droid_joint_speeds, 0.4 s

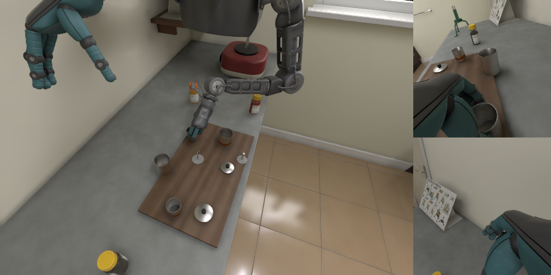R joints 104 10 -85 65 58 -99 125, 698 -45 503, 39 25 -89, 41 -91 -7, 96, tips 15 -12 123, 21 106 124, 4 106 125, -13 107 122. L joints -1 23 -50 119 -15 -70 74, 375 11 58, 6 -31 -95, -99 -17 -1, 42, tips 15 -18 124, 24 -75 126, 6 -75 125, -10 -43 56. Torso joints 540. Base. Camera 890 261 681, -62 -22 -76, -34 94 1

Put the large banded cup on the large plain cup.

[0.00, 0.00, 0.00, 0.00, 0.00, 0.00, 0.00, 0.00, 0.000, 0.000, 0.000, 0.000, 0.000, 0.000, 0.000, 0.000, 0.000, 0.000, 0.000, 0.000, 0.00, 0.00, 0.00, 0.00, 0.00, 0.00, 0.00, 0.39, -0.002, 0.064, 0.007, 0.002, -0.047, 0.003, 0.000, -0.047, 0.005, 0.000, 0.003, 0.008, 0.000, 0.000, 0.000, 0.000]
